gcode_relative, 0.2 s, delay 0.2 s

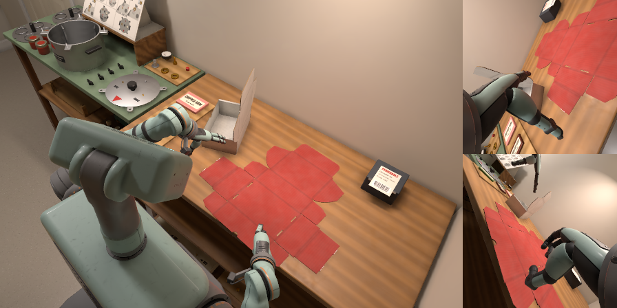R 340 -66 96, 39 24 -89, 70 55 46, 25, tips 13 13 91, 13 64 91, 5 37 62. L 410 264 182, -5 15 -99, -97 25 8, 81, tips 13 11 103, 22 -120 82, 3 -129 86. Base. Camera -73 -309 1005, 49 45 -75, 70 -71 4

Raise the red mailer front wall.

T1 G91 G1 X-5.8 Y1.6 Z-1.2 A0.0 B0.0 C0.0 S26.1
T2 G91 G1 X12.0 Y-39.3 Z-26.8 A1.6 B0.8 C-3.5 S80.6
